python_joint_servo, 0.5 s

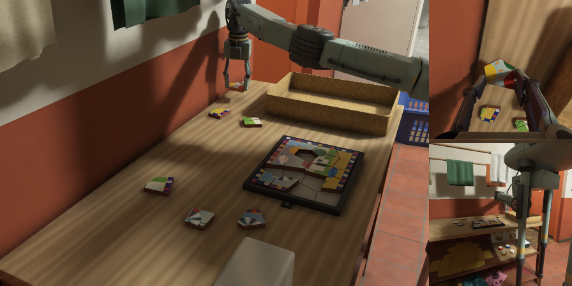R joints 5 101 93 54 79 94 34, 792 -356 63, 0 0 -100, -100 5 0, 53. Torso joints 554. Base. Camera 647 1018 560, 14 -87 -47, -99 -16 0
arm.servo_j([0.090, 1.761, 1.628, 0.934, 1.385, 1.634, 0.592])
arm.gripper.move(0.053)
torso.move(0.554)
base.move(0.000, 0.000, 0.000)

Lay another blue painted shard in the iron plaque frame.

arm.servo_j([-0.348, 1.789, 1.560, 1.465, 1.349, 1.603, 0.637])
arm.gripper.move(0.048)
